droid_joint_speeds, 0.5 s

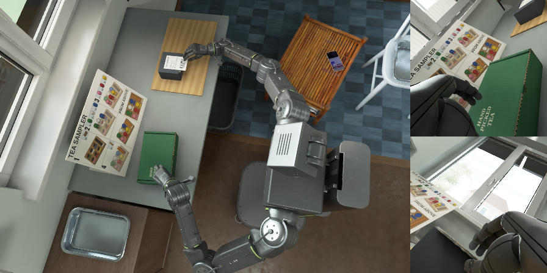R joints 26 56 -18 43 -11 57 68, 583 -532 905, 80 35 -50, 45 20 87, 12, tips 13 27 105, 20 52 105, 6 52 105, -8 34 56, -18 33 50. L joints 54 37 -49 117 46 -74 26, 532 71 968, 18 -7 -98, -80 57 -19, 66, tips 13 0 105, 20 -78 105, 5 -78 105, -8 -33 56, -18 -33 49. Torso joints 682. Base. Camera 222 199 2095, 15 -27 -95, -98 -19 -10

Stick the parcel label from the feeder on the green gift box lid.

[0.00, 0.00, 0.00, 0.00, 0.00, 0.00, 0.00, 1.00, 0.000, 0.017, 0.000, 0.000, -0.019, 0.001, 0.000, -0.020, 0.001, 0.000, 0.000, 0.000, 0.000, 0.000, 0.000, 0.00, 0.00, 0.00, 0.00, 0.00, 0.00, 0.00, 0.18, 0.000, 0.000, 0.000, 0.000, 0.000, 0.000, 0.000, 0.000, 0.000, 0.000, 0.000, 0.000, 0.000, 0.000, 0.000, 0.000, 0.000, 0.000, 0.000]
